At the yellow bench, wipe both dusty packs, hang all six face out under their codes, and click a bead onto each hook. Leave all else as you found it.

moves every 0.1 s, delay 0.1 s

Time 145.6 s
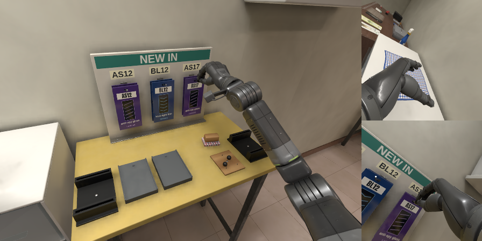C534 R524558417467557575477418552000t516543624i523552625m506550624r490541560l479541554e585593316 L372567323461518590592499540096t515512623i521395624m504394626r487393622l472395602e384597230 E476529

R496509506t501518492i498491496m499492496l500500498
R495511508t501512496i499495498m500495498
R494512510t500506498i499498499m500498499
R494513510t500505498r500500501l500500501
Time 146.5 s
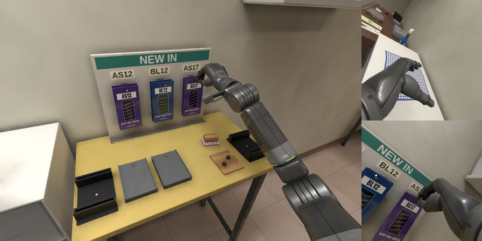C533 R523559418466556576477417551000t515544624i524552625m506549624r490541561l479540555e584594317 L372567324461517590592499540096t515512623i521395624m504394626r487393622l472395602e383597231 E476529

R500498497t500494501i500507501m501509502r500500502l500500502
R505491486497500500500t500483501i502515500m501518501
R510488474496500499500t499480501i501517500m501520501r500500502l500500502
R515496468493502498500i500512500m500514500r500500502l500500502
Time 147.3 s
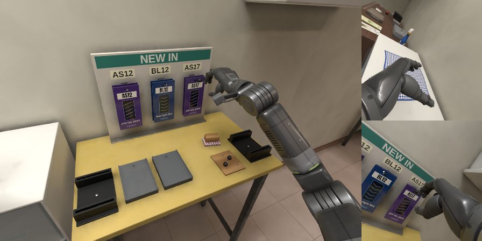C534 R531563403473570566477429566032t515524625i524570626m506571625r490541565l478540559e595593310 L372567323461518590592499540096t515512623i521395624m504394626r487393622l472395602e384596230 E476529

R515534477482506495500l501499501
R515534476482506495500e515494490
R516534476482506495500
R516534477482506496500
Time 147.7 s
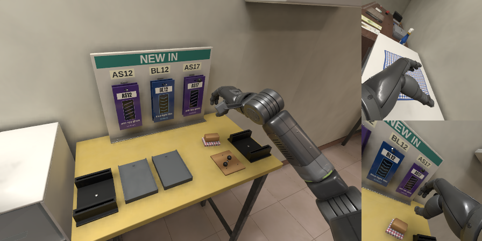C534 R538579393483586548480450584033t515523625i524570626m506571625r490540566l479539560e601592305 L372567323461518590592499540096t515512623i521395624m504394626r487393622l472395602e384597229 E476529

R515535477482506496500
R515534478482506495500
R515534478482506495500
R516535477482506495500
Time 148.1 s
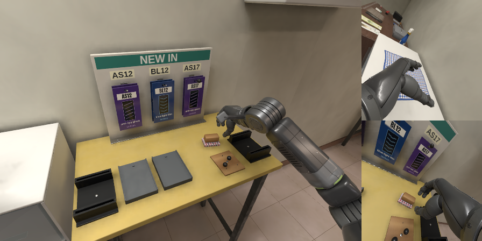C534 R545595383492596525485474595033t515523625i524570626m506571625r490540566l479539560e605591302 L372567323461518590592499540096t515512623i521395624m504394626r487393622l472395602e384597229 E476529

R516536477482506495500
R512528482486504496500
R506513490493502498500
hold
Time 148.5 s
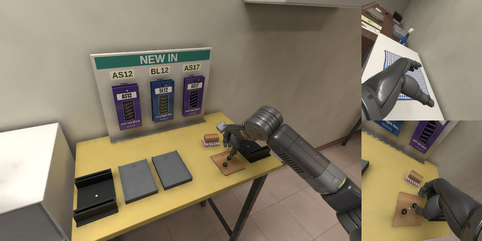C534 R551609373499600502492498600033t515523625i524570626m506571625r490540566l479539560e608591299 L372567323461518590592499540096t515512623i521395624m504394626r487393622l472395602e384597229 E476529

hold
hold
R499506500
R499512500
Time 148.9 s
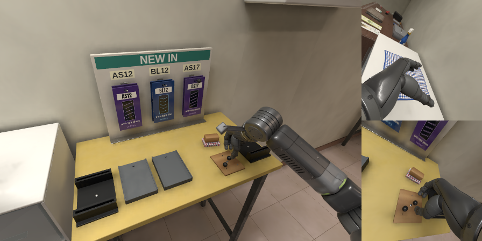C534 R552610373500600500493500600033t515523625i524570626m506571625r490540566l479539560e608591299 L372567323461518590592499540096t515512623i521395624m504394626r487393622l472395602e384597229 E476529

R499514499
R500511499500500500500
R500509499
R500506499
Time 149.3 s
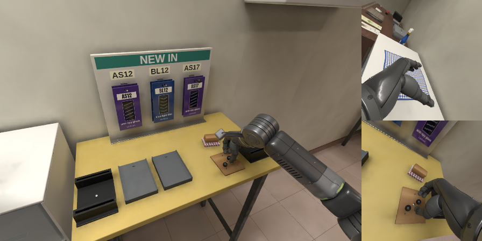C534 R552616373500600500493500600033t515523625i524570626m506571625r490540566l479539560e608593297 L372567323461518590592499540096t515512623i521395624m504394626r487393622l472395602e384597229 E476529

hold
R500500499
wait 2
Rt500506500i500494500m500496501
hold
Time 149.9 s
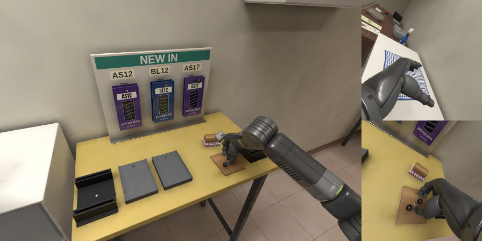C533 R552617373500600500493500600032t515523625i524570626m506571625r490540566l479539560e608594297 L372567323461518590592499540096t515512623i521395624m504394626r487393622l472395602e384597229 E476529

Ri500494500m500495500
Rt500505500i500494500m500494500
Rt500505500i500494500m500494500
Ri500494500m500494500
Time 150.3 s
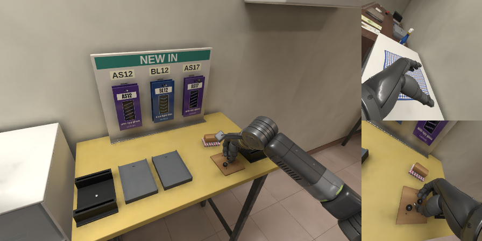C533 R552617373500600500493500600019t515529625i524562626m506564626r490540566l479539560e608594297 L372567323461518590592499540096t515512623i521395624m504394626r487393622l472395602e384597229 E476529

Rt500505500i500494500m500494500
Rt500505500i500494500m500494500
Rt500501499i500493499m500499499
Rt500505498i499497499m500497498
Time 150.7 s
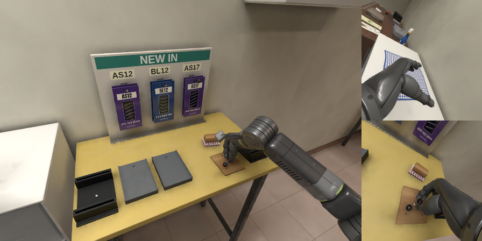C533 R552617373500600500493500600010t515532625i524556626m507559626r490540566l479539560e608594297 L372567323461518590592499540096t515512623i521395624m504394626r487393622l472395602e384597229 E476529

Rt501511496i498497498m499495497r500501498l500501498
Rt501513496r500500497l501500497
Rt501511497r500500497l501500497
Ri499496498m500495498r500500497l501500497
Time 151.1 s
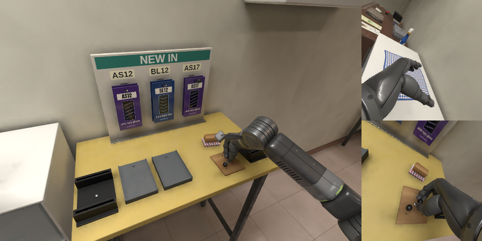C534 R552617373500600500493500600008t515534624i523555625m506558625r490540564l479539558e608594297 L372567323461518590592499540096t515512623i521395624m504394626r487393622l472395602e384597229 E476529

Rr500500497
hold
Rr500500497l500500498
hold
hold
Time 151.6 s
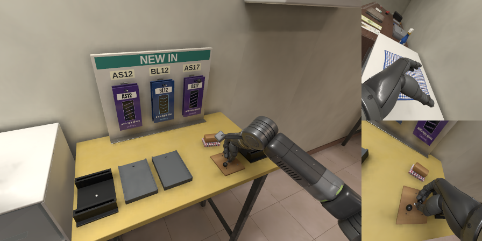C534 R552617373500600500493500600008t515534624i523555625m506558625r490540560l479539555e608594297 L372567323461518590592499540096t515512623i521395624m504394626r487393622l472395602e384597229 E476529

Rt500510498r500501498l500501498
hold
hold
R500497499r500501499l500501499
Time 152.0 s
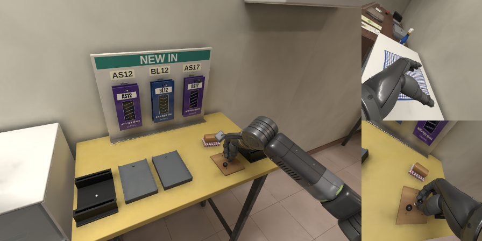C533 R552617373500600500493500600008t515534625i523555625m506558625r490540558l479540552e608594297 L372567323461518590592499540096t515512623i521395624m504394626r487393622l472395602e384597229 E476529

R500494499
R499486499
R499478500t500510497r499501499l500501499
R492470502503499501500
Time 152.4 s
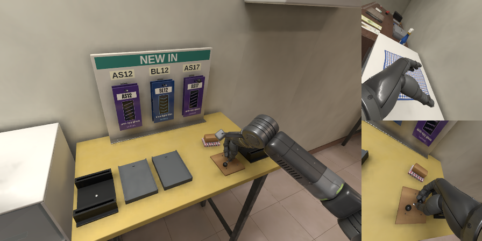C534 R552615373500600500493500600008t515534625i523555625m506558625r490541557l478541551e608593297 L372567323461518590592499540096t515512623i521395624m504394626r487393622l472395602e384597229 E476529

R482466505509497503500
R472463507514495504500
R467464509516495504500t500511496m500494498r500501499
R464464510517495504500
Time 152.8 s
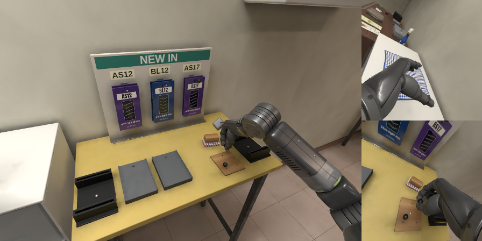C534 R545602375497599511489489599008t515534625i523555625m506559625r490542556l478542551e605592302 L372567323461518590592499540096t515512623i521395624m504394626r487393622l472395602e384597229 E476529

R464465510517494504500t500512496i499495499m500493497r500501500
R465465510517494504500
R466465511517494505500t501512496
R464464511517494505500t501513496i499494498m499492497
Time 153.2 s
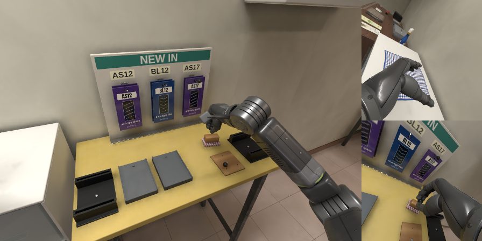C534 R530588381490594533483465592008t515534624i524555626m506559626r490543556l478542551e596594308 L372567323461518590592499540096t515512623i521395624m504394626r487393622l472395602e384597229 E476529

R464465511517494505500
R465465510518494504500
R466466510518494504500
R466465511517494505500
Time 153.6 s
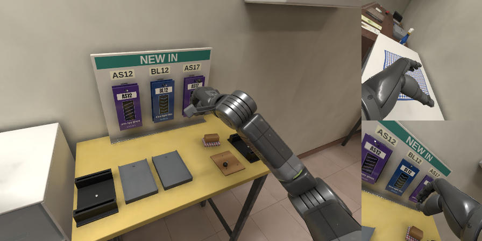C534 R515573387480582554478443579007t515534624i524555626m506558626r490543556l478542551e586595314 L372567323461518590592499540096t515512623i521395624m504394626r487393622l472395602e384597229 E476529

R465466511517494505500
R467469512517495505500e477500510
R469475513515495504500e478500508
R475486516511496503500e480502506
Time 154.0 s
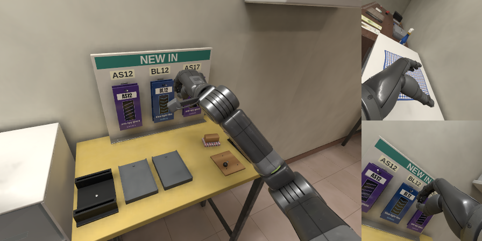C534 R500558392471566570477424561007t515534624i524555625m506558626r490543556l478542551e576595318 L372567323461518590592499540096t515512623i521395624m504394626r487393622l472395602e384597229 E476529

R483499518506498502500e484503502
R491507514
R497505507
hold
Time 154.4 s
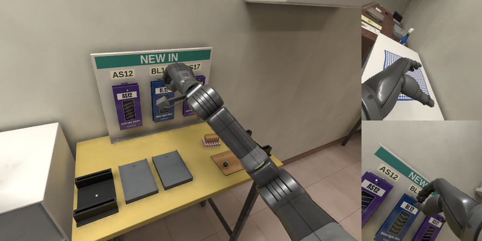C534 R492556400466557575477418552007t515534624i524555625m506558626r490543556l478542551e570596320 L372567323461518590592499540096t515512623i521395624m504394626r487393622l472395602e384597229 E476529

hold
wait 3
R502498499
hold
hold
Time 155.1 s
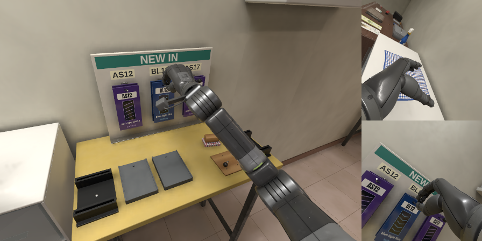C534 R492557400466557575477418552007t515534624i524555625m506558626r490543556l478542551e569596319 L372567323461518590592499540096t515512623i521395624m504394626r487393622l472395602e384597229 E476529

hold
R498502502
R497505506
R497506507
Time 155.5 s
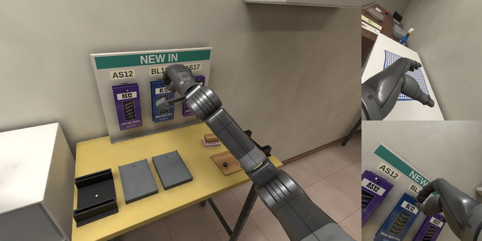C534 R492557401466557575477418552007t515534624i524555625m506558626r490543556l478542551e569596320 L372567323461518590592499540096t515512623i521395624m504394626r487393622l472395602e384597229 E476529

R498504505
R498503503
R499502503
R499501502
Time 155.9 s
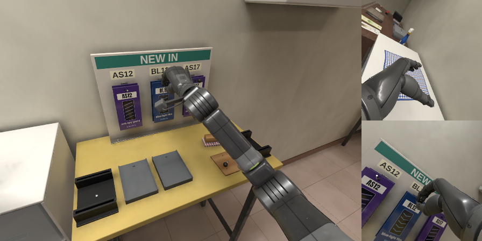C534 R491560403466557575477418552007t515534624i524555625m506558626r490543556l478542551e568597319 L372567323461518590592499540096t515512623i521395624m504394626r487393622l472395602e384597229 E476529

hold
hold
Rt501510497i499496498m500494497
Rt500503499i500499499m500498499
Rt500499500i500501500m500501500
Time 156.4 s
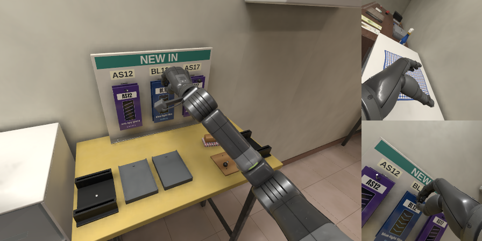C534 R490560404466557575477418552007t515534624i524555625m506558626r490543556l478542551e567597319 L372567323461518590592499540096t515512623i521395624m504394626r487393622l472395602e384597229 E476529

Rt500499500i500501500m500501500
Rt500499500i500502500m500502500
Rt500498500i500503500m500502500
Rt500496500i500506500m500505500r500499501l500499501
